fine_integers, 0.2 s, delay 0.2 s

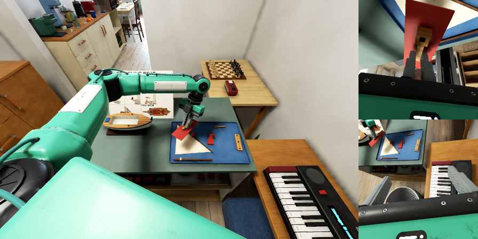R 382 -438 436, 52 55 -66, 60 -78 -18, 110. L 546 173 155, -43 12 -89, -26 -96 -1, 11. Base. Head 23 48. Camera 127 29 684, 61 26 -74, 39 -92 0
38176,-43822,43581,-24297,-7173,-9988,11000,54629,17279,15505,-29667,3951,7003,1064,0,0,0,4009,8370

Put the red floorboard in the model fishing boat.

38164,-43845,43574,-24307,-7182,-9996,11000,52700,27698,16682,-28587,7051,6893,46,-2,4,-4,4009,8370
